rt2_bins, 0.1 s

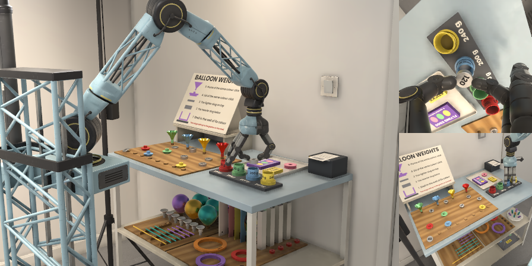R 597 -377 94, 0 1 -100, -63 78 1, 27, tips 0 -29 159, 30 102 174, 0 22 161, -30 95 176. Camera -1037 -1296 584, 79 57 -20, 58 -81 -1

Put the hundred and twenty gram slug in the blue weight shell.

0 128 128 126 127 128 128 234 128 128 128 128 128 128 128 128 128 128 128 128
